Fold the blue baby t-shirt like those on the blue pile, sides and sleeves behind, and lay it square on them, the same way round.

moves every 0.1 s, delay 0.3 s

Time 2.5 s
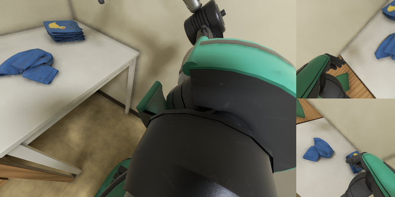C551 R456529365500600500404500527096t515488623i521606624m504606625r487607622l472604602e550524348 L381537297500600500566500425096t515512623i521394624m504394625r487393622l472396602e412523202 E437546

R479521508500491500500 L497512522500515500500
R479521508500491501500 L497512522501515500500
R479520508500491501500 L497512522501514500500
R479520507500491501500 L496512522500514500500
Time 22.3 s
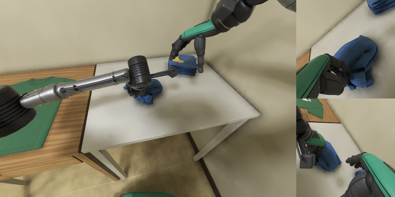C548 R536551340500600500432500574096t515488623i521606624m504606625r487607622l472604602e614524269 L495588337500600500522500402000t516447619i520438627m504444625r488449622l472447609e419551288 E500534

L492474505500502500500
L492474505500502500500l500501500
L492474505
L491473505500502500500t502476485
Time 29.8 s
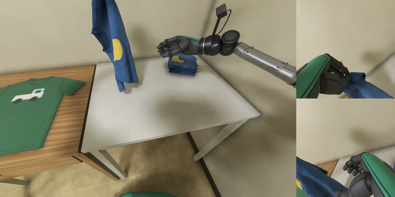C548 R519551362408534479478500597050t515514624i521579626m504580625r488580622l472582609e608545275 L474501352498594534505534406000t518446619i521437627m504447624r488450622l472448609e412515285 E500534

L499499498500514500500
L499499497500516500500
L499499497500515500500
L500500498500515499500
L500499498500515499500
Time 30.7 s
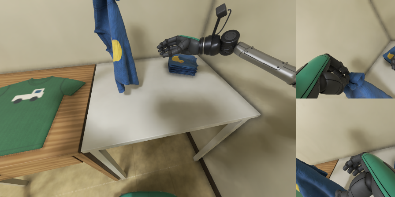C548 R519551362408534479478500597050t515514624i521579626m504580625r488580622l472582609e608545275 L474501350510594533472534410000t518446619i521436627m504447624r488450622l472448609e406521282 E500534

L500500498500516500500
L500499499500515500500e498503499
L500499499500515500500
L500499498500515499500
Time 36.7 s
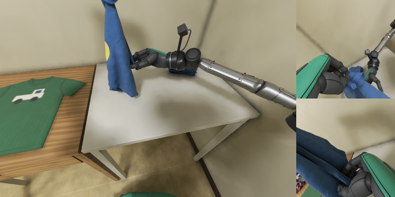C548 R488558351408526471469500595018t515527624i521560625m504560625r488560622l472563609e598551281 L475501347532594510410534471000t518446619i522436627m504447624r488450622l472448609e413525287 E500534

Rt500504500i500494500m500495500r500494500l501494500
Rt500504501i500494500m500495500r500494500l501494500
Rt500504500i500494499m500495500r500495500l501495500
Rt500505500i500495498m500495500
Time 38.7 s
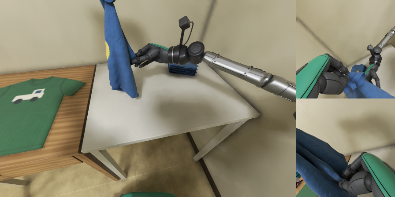C548 R492554354410536475472496596000t516537625i522550625m505547626r488547622l473549610e600543282 L473501350532594515414535463000t518446619i522436627m504447624r488450622l472448609e411526286 E500534

R512483509507503491500 L494498510501489499500
R512483509507503491500 L494498510502490499500
R512484509506503491500 L494498510502490499500
R512484509506503491500 L494499510501489498500
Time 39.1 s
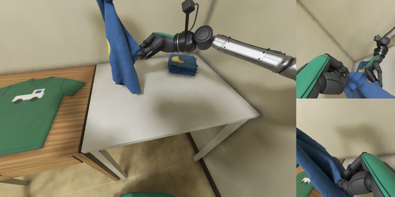C548 R497548358415549483475490596000t516537625i522550625m505547626r488547622l473549610e602534281 L471501355532592520422538451000t518446619i522436627m504447624r488450622l472448609e409527285 E500534

R511484510507503491500 L494499510501489498500e493499495
R511484510507502491500 L494500509501490499500
R511484509507502491500 L494499509501490499500
R508485511508504491500 L495499512502489498500
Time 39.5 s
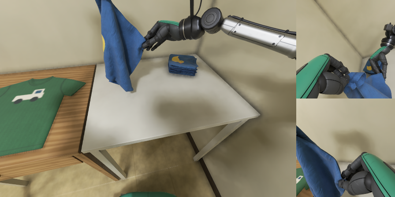C548 R502542362421561491477484596000t516537625i522550625m505547626r488547622l473549610e602527281 L468501360531591527431541440000t518446619i522436627m504447624r488450622l472448609e407527284 E500534

R504485515509505491500 L494501515503489498500
R500485516510506491500e490480503 L493502516503489499500
R499486517510506491500e489478502 L493503516503488499500
R500486517510506491500e488481503 L494502516504488499500
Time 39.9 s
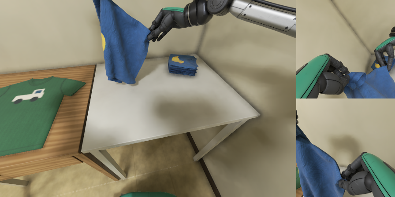C548 R506536367429571502479477595000t516537625i522550625m505547626r488547622l473549610e600521281 L466500365528590533442543431000t518446619i521436627m504447624r488450622l472448609e405527283 E500534

R500486516510505491500e488484503 L494502516504489498500
R501487516510506491500 L494503517503489498500
R500486517510506491500 L494502517503488499500
R500486517510506491500 L494502516504488499500
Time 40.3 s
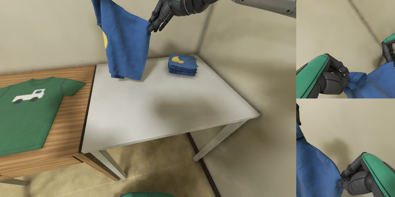C548 R507530375440578517483466593000t516537625i522550625m505547625r488547622l473549610e596513282 L463501372523588541454548425000t518446619i521436627m504447624r488450622l472448609e405528283 E500534

R500487517510506491500 L494502516504489499500
R500486517510506492500 L494502517504489498500
R499487517510505491500 L494503517503488498500
R500487517510505491500 L494503517503488499500
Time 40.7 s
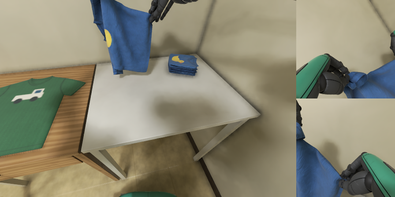C548 R507524383452581533485456588000t516537625i522550625m505547625r488547622l473549610e590508283 L460502379518585549468552421000t518446619i521436627m504447624r488450622l472448609e406528283 E500534

R500488516509506492500 L495502516503489499500
R500491511507504494500 L497501511503492499500
hold
hold
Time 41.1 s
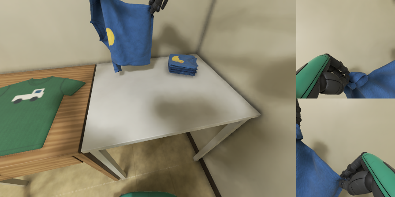C548 R508519390465581547486446583000t516537625i522550625m505547625r488547622l473549610e584505285 L457503387512583555482556419000t518446619i521436627m504447624r488450622l472448609e408528285 E500534

hold
hold
hold
hold
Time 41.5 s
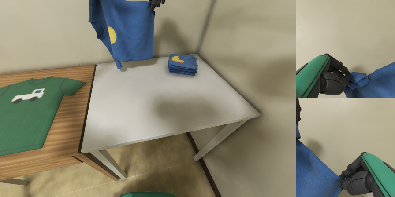C548 R508517393470580552485443581000t516537625i522550625m505547625r488547622l473549610e582504285 L457504389509582557487558419000t518446619i521436627m504447624r488450622l472448609e409528285 E500534

hold
hold
hold
hold
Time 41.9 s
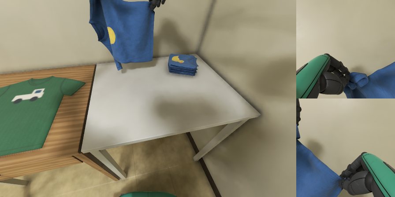C548 R508518393470580552485443581000t516537625i522550625m505547625r488547622l473549610e583504285 L457504389509582557487558419000t518446619i521436627m504447624r488450622l472448609e409528285 E500534

hold
hold
hold
hold
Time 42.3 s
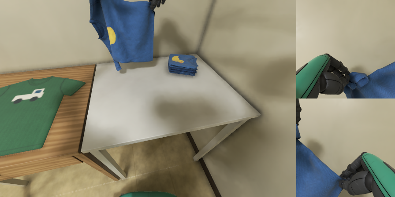C548 R508518393470580552485443581000t516537625i522550625m505547625r488547622l473549610e583504285 L457504389509582557487558419000t518446619i521436627m504447624r488450622l472448609e409528285 E500534

hold
hold
hold
hold
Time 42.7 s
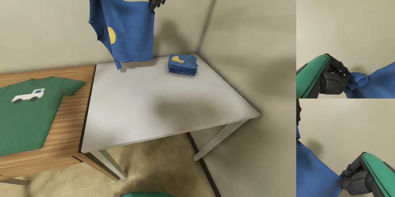C548 R508518393470580552485443581000t516537625i522550625m505547625r488547622l473549610e583504285 L457504389509582557487558419000t518446619i521436627m504447624r488450622l472448609e409528285 E500534

hold
hold
hold
hold
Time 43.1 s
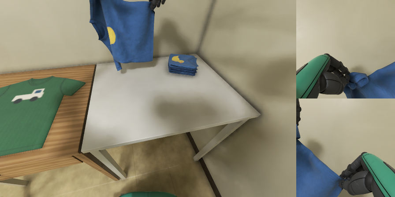C548 R508518393470580552485443581000t516537625i522550625m505547625r488547622l473549610e583504285 L457504389509582557487558419000t518446619i521436627m504447624r488450622l472448609e409528285 E500534

hold
hold
hold
hold
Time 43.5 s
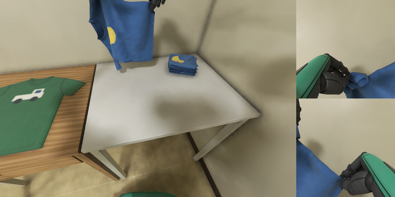C548 R508518393470580552485443581000t516537625i522550625m505547625r488547622l473549610e583504285 L457504389509582557487558419000t518446619i521436627m504447624r488450622l472448609e409528285 E500534

hold
hold
hold
hold
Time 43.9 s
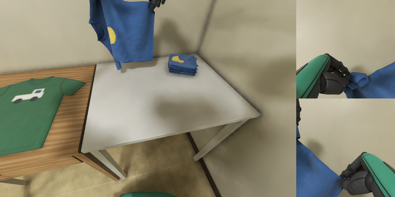C548 R508518393470580552485443581000t516537625i522550625m505547625r488547622l473549610e583504285 L457504389509582557487558419000t518446619i521436627m504447624r488450622l472448609e409528285 E500534

hold
hold
hold
hold
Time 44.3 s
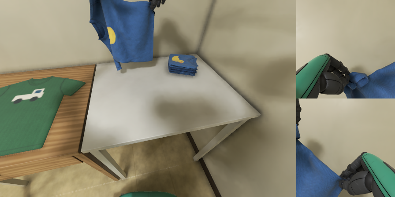C548 R508518393470580552485443581000t516537625i522550625m505547625r488547622l473549610e583504285 L457504389509582557487558419000t518446619i521436627m504447624r488450622l472448609e409528285 E500534

hold
hold
hold
hold
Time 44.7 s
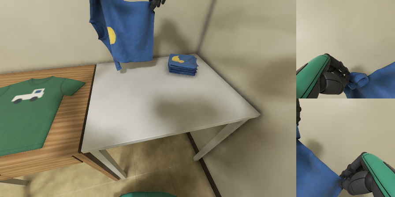C548 R508518393470580552485443581000t516537625i522550625m505547625r488547622l473549610e583504285 L457504389509582557487558419000t518446619i521436627m504447624r488450622l472448609e409528285 E500534

hold
hold
hold
R500496500 L499501500500497499500
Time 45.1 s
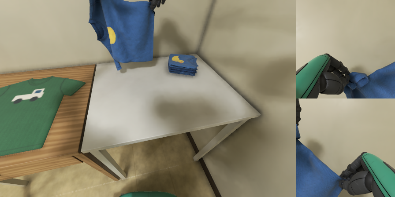C548 R508518393470580552485443581000t516537625i522550625m505547625r488547622l473549610e583504285 L457504389509582557487558419000t518446619i521436627m504447624r488450622l472448609e409528285 E500534

R501493501500500499500 L498502501500493498500
R501490501501499498500 L498503501500491498500
R501490501501498498500e497495499 L499502500500491497500
R501491501501499498500e497494498 L499502500500492497500
R501491501500499498500 L498502501500492498500
R501491501500499498500 L498503501500491498500
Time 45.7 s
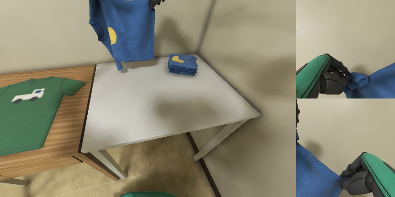C548 R508514393471580552483442580000t516537625i522550625m505547625r488547622l473549610e582503285 L456505389506582558498558418000t518446619i521436627m504447624r488450622l472448609e410529286 E500534

R501491501501498498500 L498502501501491497500
R501491501 L499501501501492497500e502497501
R501490500501499498500 L498501501500492497500
R501490500500499498500 L498501500500491498500
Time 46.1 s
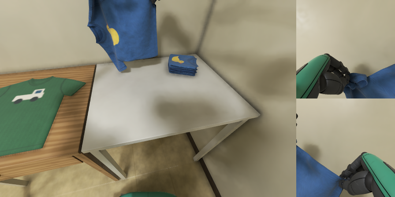C548 R509512394472581551481443580000t516537625i522550625m505547625r488547622l473549610e580502285 L455506390503581558508558419000t518446619i521436627m504447624r488450622l472448609e411529286 E500534

R501491501500499498500 L498502500500491498500
R501492501501499498500 L499502501501492497500
R501492501501499498500 L498502501501492497500
R501494500
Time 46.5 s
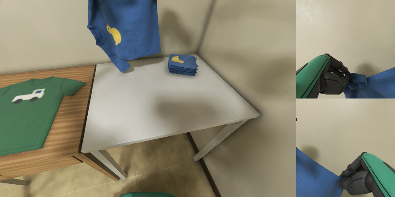C548 R509508394473581552478443579000t516537625i522550625m505547625r488547622l473549610e579501285 L454507390499581559520558421000t518446619i521436627m504447624r488450622l472448609e413528287 E500534

R500497500500499500500
hold
hold
hold
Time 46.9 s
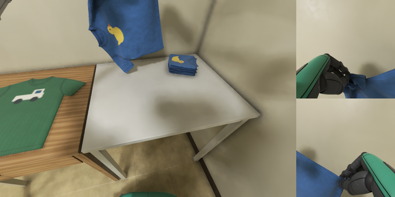C548 R510505395474582552475443578000t515537625i522550625m505547625r488547622l473549610e578501285 L453508391496581559529557423000t518446619i521436627m504447624r488450622l472448609e414528288 E500534

hold
hold
hold
hold
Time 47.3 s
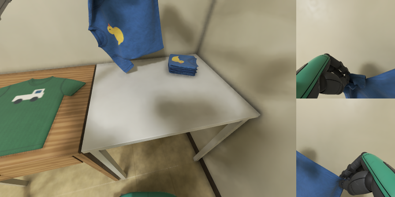C548 R510505395474582552475443578000t515537625i522550625m505547625r488547622l473549610e578501285 L453508391496581559529557423000t518446619i521436627m504447624r488450622l472448609e414528288 E500534

R501499499
hold
hold
hold
hold
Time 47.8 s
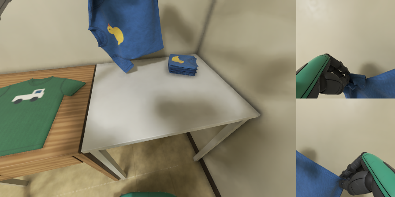C548 R510505395474582552475443578000t515537625i522550625m505547625r488547622l473549610e578501285 L453508391496581559529557423000t518446619i522436627m504447624r488450622l472448609e414528288 E500534

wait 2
R494499498 L494499498
R487498496 L488499496
R483498494 L484499495
R484498494 L484499495
R485499495 L485498495499500500500
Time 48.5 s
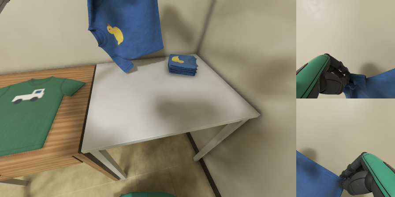C548 R507505394474581552475443578000t515537625i522550625m505547625r488547622l473549610e577501286 L451508390496581559528558423000t518446619i522436627m504447624r488450622l472448609e412529287 E500534

R486500494e492493499 L487499495
R492505489 L492504489
R498510482 L498510482
R503513479 L501511479
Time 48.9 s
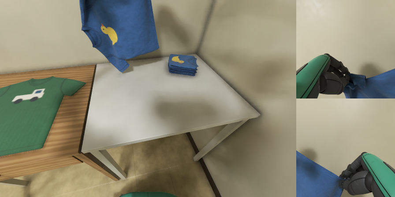C548 R501505392474582552475443578000t515537625i522550625m505547625r488547622l473549610e574499286 L445507388496581559528557423000t518446619i522436627m504447624r488450622l472448609e408529285 E500534

R503513478 L502512479
R503514479 L502512479e486505489
R502514479 L502513479
R502513479 L502512479
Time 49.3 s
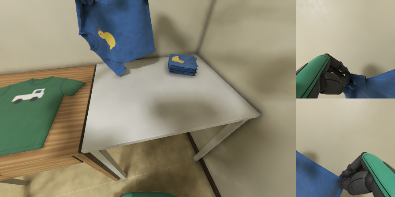C548 R501510384474581552476442578000t515537625i522550625m505547625r488547622l473549610e581498283 L445512380496581559528557423000t518446619i522436627m504447624r488450622l472448609e403533281 E500534

R502514479 L502513479
R503517480498500499500e512500494 L503515480497501499500
R504520481496500499500e511500494 L504519482495502498500
R505521482495500499500 L504519482494503498500
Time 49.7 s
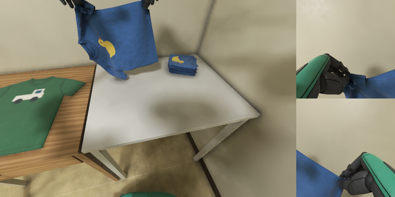C548 R502516376474581552475442578000t515537625i522550625m505547625r488547622l473549610e588499280 L445517372496581559529557423000t518446619i522436627m504447624r488450622l472448609e397536276 E500534

R505522482495500499500 L504520482494503498500
R505522481495499499500 L504520482494503498500
R505522481495499499500 L504521482494503497500
R505522481495499499500 L505520481494503497500
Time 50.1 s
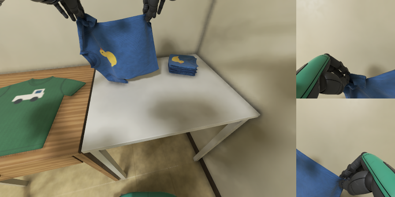C548 R503525368475584547475447581000t515537625i522550625m505547625r488547622l473549610e593500278 L447525364501585553527551418000t518446619i522436627m504447624r488450622l472448609e393539272 E500534

R505522481495500499500e510502494 L505519481494503498500
R505522482495500499500 L504520482494503498500e491501488
R505521482495499499500 L504520482494503498500
R505521482495499499500 L504520482494503498500
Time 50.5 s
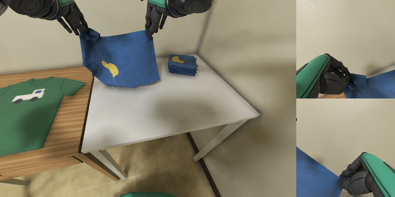C548 R506535359475588541474453584000t515538625i522550625m505547625r488547622l473549610e597502276 L449535355506589545525542413000t518446619i522436627m504447624r488450622l472448609e390541268 E500534

R505522481495499499500 L505520482494503498500
R505522482495500499500 L505520482494503497500
R505522482495500500500 L504520482493504497500
R505521481495500500500 L504520482493504498500
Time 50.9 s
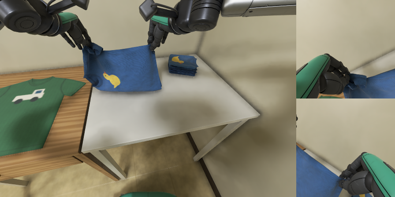C548 R507543352476590535472459587000t515538625i522550625m505547625r488547622l473549610e601504274 L451543349510592538522535409000t518446619i522436627m504447624r488450622l472448609e386542263 E500534

R505521481495499499500e507503495 L504520482494503498500
R505521483495498499500 L504520482495503498500
R504519484496497499500 L504519483494504497500
R504518484496497499500 L504518483494505497500
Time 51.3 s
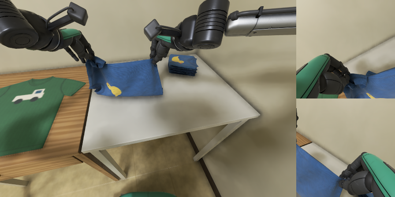C548 R509553344476593529472465589000t515538625i522550625m505547625r488547622l473549610e605507272 L453552341515594529519526405000t518446619i522436627m504447624r488450622l472448609e384543258 E500534

R504518484496497499500 L504518483494505497500
R504518483495497499500 L504518483494504497500
R504518483495497499500 L504518484494504497500
R504519484496497499500 L504519483494504497500
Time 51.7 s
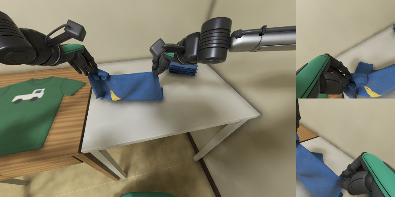C548 R511561337476594523468470590000t515538625i522550625m505547625r488547622l473549610e608509271 L455560333520596520514518403000t518446619i522436627m504447624r488450622l472448609e381543252 E500534

R505519484496497499500e507505495 L503519483494505497500
R505518484496497499500e506504495 L503518483494505497500
R504517484496497499500e507504495 L504518484494504497500
R504519484496497499500e504506497 L504519484494504497500
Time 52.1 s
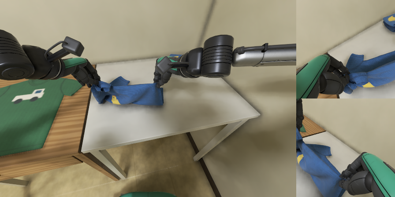C548 R513569330477596516464476590000t515538625i522550626m505547625r488547622l473549610e611512269 L457568326525596511509509401000t518446619i522436627m504447624r488450622l472448609e378542246 E500534

R504518484496497499500 L504518484494504497500
R504517484496497499500 L504517483494505498500
R504515483496497499500 L505514483495505499500
R505515483496497498500 L505513483495505500500
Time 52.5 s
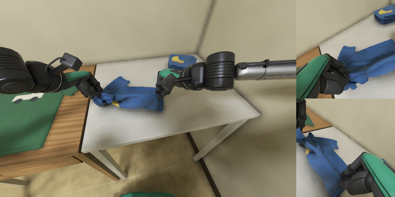C548 R514576324477597509460482590000t515538625i522550626m505547626r488547622l473549610e613514267 L458575319530595501503500400000t518446619i522436627m504448624r488450622l472448609e377541242 E500534

R505514483496498498500 L505514483495505500500
R504514483496498498500 L505514484495505500500
R504513484496498498500 L505513485495505500500
R503508490498498499500 L503508490
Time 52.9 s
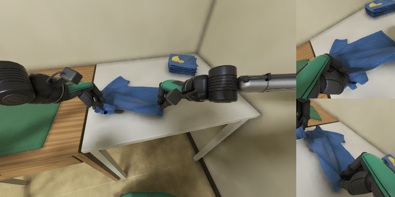C548 R516583315479598502456488589000t515538625i522550626m505547626r488547622l473549610e615517265 L461582311530595491495492400000t518446619i522436627m504448624r488450622l472448609e376540239 E500534

R501503496
hold
hold
hold
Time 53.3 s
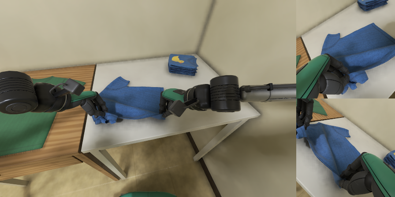C548 R517586312481598500454491588000t515538625i522550626m505547626r488547622l473549610e616519264 L462585307530595487491489401000t518446619i522436627m504448624r488450622l472448609e376540238 E500534

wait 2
R500502496497500498500 L500502494497502502500
R500505492493500495500 L501505489493503504500
R499507490492500494500e490490509 L501506486491504504500
R499507490492500494500e489488509 L501506487491504504500
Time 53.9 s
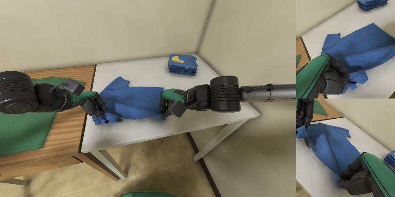C548 R517587311482598498454493588000t515538625i522550626m505547626r488547622l473549610e616518265 L461585306529595485491487401000t518446619i522436627m504448624r488450622l472448609e376540238 E500534

R499506490492500495500e490490508 L501505486492505504500
R500507490491500495500e491495508 L501506486491505504500
R500506490492499495500 L501505486491504504500e503502509
R500506490492499494500 L501506486491504504500
